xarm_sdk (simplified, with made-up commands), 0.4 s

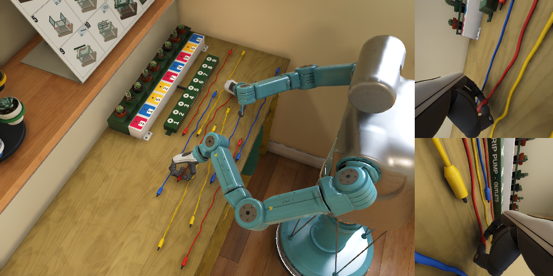R 593 -255 809, -16 -69 -71, 97 -22 0, 2, tips 18 34 106, 19 58 108, 6 43 65. L 635 259 808, -1 54 -84, -100 -2 0, 0, tips 17 -36 105, 19 -57 107, 6 -44 65. Base. Camera 268 850 2035, 23 -54 -81, -92 -40 0
right.set_servo_cartesian([593.4, -254.7, 809.2, -180.0, 44.9, 77.1])
right.set_gripper_position(13)
right.move_thumb(18.0, 34.3, 106.3)
right.move_index(18.7, 58.1, 108.0)
right.move_middle(6.4, 43.5, 65.4)
left.set_servo_cartesian([634.9, 258.6, 807.6, 180.0, 32.8, -88.9])
left.set_gripper_position(0)
left.move_thumb(17.5, -35.7, 105.0)
left.move_index(18.8, -57.3, 107.5)
left.move_middle(6.5, -43.8, 64.8)
base.move(0.0, 0.0, 0.0)

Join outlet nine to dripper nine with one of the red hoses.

right.set_servo_cartesian([597.2, -245.0, 869.8, -184.4, 39.2, 70.4])
right.set_gripper_position(1)
right.move_thumb(18.8, 42.4, 101.4)
right.move_index(20.8, 48.1, 102.1)
right.move_middle(6.4, 44.5, 62.4)
left.set_servo_cartesian([632.6, 253.5, 855.0, 185.5, 24.8, -81.0])
left.move_thumb(18.3, -41.5, 102.2)
left.move_index(20.4, -48.3, 102.5)
left.move_middle(6.5, -44.8, 62.2)
base.move(0.2, -0.1, 0.0)
